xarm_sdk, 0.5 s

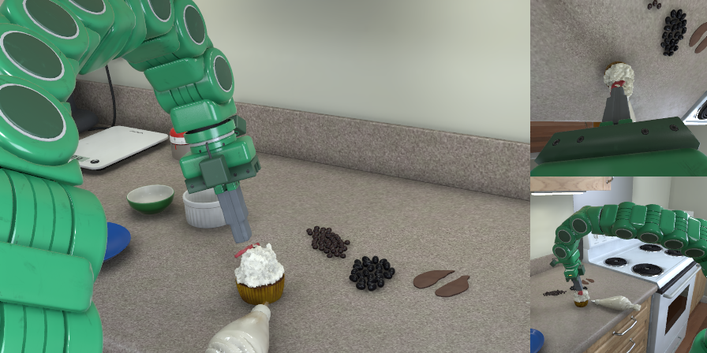R 657 190 1013, -1 -28 -96, 50 -83 24, 0. Camera -178 -523 1517, 73 58 -36, 60 -80 -8
arm.set_servo_cartesian([657.0, 190.3, 1013.3, 166.1, 8.4, 28.7])
arm.set_gripper_position(0)

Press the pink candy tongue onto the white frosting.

arm.set_servo_cartesian([657.4, 188.5, 998.7, 166.1, 8.4, 28.8])
arm.set_gripper_position(2)
